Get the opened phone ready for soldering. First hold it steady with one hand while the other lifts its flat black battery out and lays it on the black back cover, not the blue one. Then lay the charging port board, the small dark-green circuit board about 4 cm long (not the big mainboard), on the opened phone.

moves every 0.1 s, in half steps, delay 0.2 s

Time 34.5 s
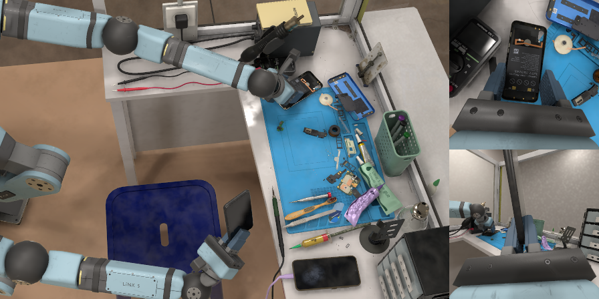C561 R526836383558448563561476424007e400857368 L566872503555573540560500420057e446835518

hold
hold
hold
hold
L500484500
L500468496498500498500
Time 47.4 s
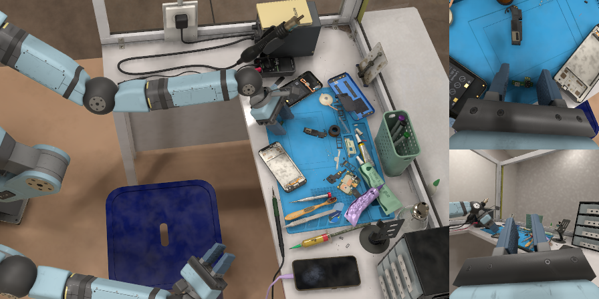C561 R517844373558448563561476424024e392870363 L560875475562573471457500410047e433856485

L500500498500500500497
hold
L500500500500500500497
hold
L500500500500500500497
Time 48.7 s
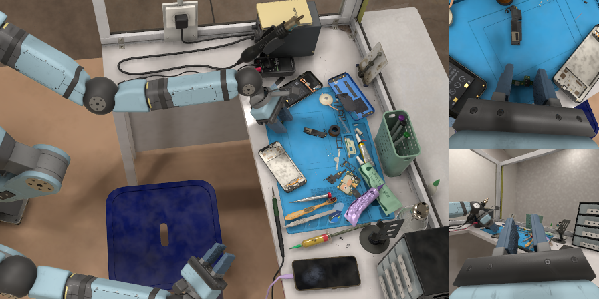C561 R517844373558448563561476424024e392870363 L560875475562573471457500410035e433856485

L501466480500498500500
L501472458
L504482430500496500500
L506488407500496500500
L506494397502496500500
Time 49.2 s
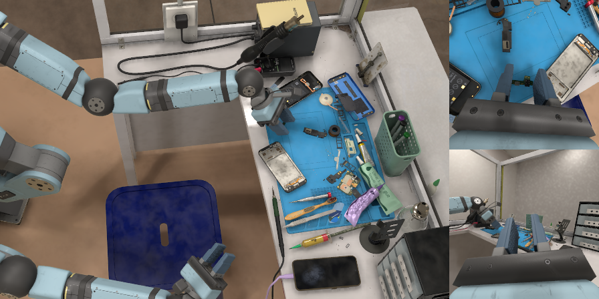C561 R517844373558448563561476424024e392870363 L561868466562573472459500409035e433852480

L504500404500496500500
L503508422500496500500
L502514444
L500522470
L499524490
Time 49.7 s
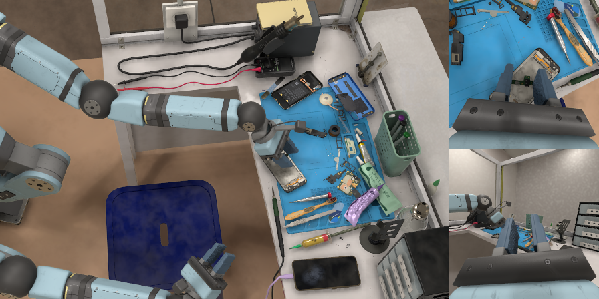C561 R517844373558448563561476424024e392870363 L561869443563573475462500407035e434843474

L500524500
L500520500498500500506
L500510500
hold
L500500500
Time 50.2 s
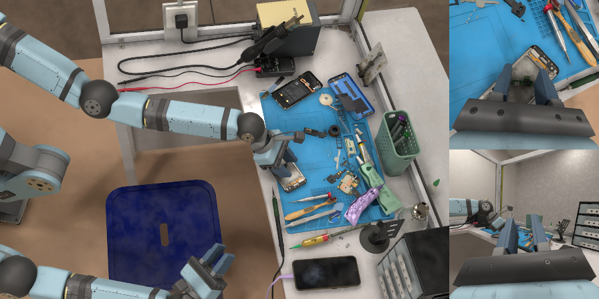C561 R517844373558448563561476424024e392870363 L561875441563573474462500407041e434844474

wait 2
L500486500
L498470502
L490454505
L478446507
L469444512
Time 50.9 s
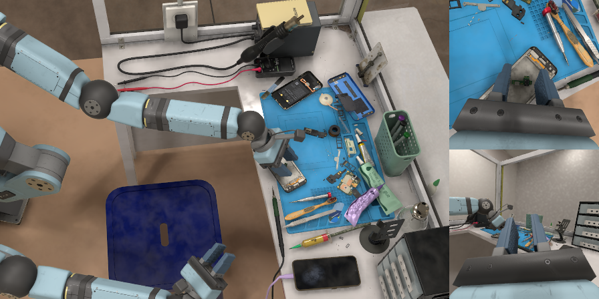C561 R517844373558448563561476424024e392870363 L561870442563573474462500407041e433844473

L463450514
L469460512
L480474507502500500529
L490488505
hold
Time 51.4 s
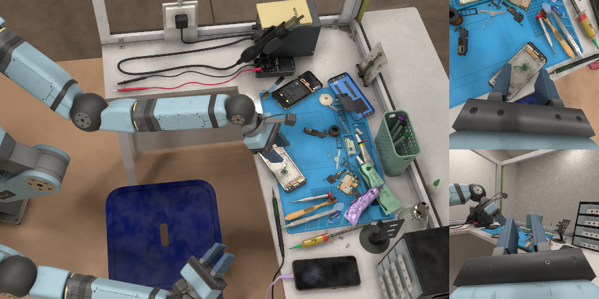C561 R517844373558448563561476424024e392870363 L553857445563573474462500407041e427850467

hold
hold
hold
hold
hold
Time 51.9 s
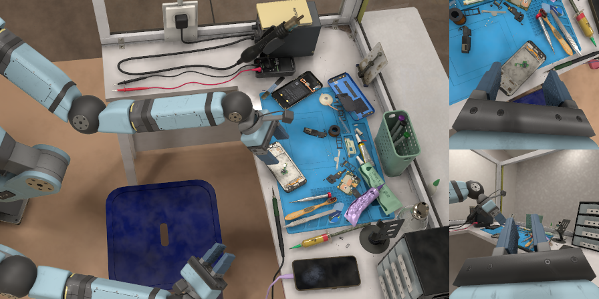C561 R517844373558448563561476424024e392870363 L552856445563573474462500407070e427850466

hold
hold
hold
hold
hold
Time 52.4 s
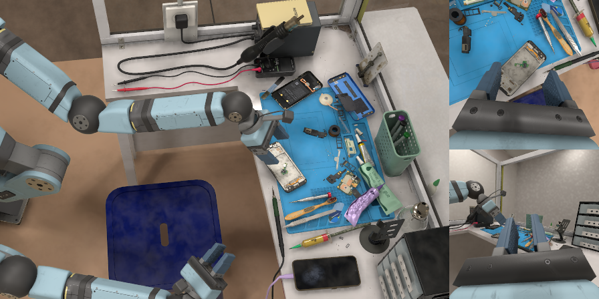C561 R517844373558448563561476424024e392870363 L552856445563573474462500407070e427850466

done
